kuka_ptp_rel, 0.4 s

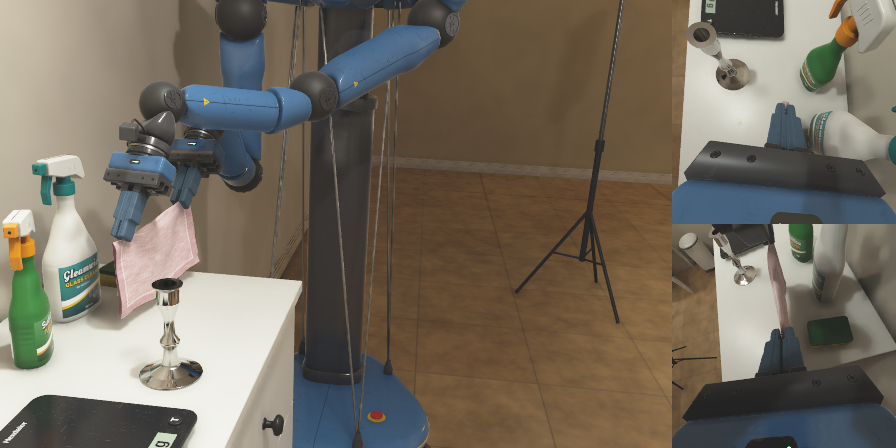R joints -2 -5 140 -5 -88 -171, 499 -218 961, 74 -5 -67, -12 -99 -6, 6. L joints -41 62 36 -19 -67 -146, 704 -238 965, 58 -10 -81, -17 -99 0, 2. Torso joints 614. Camera 1662 211 1317, -94 -12 -31, -13 99 4

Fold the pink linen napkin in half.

R: PTP_REL {A1 -3.04, A2 -0.63, A3 -0.99, A4 -2.31, A5 1.58, A6 1.91}
R: GRIP(0.0)
L: PTP_REL {A1 1.05, A2 -3.09, A3 4.99, A4 0.84, A5 -1.45, A6 -1.71}
L: GRIP(0.0)
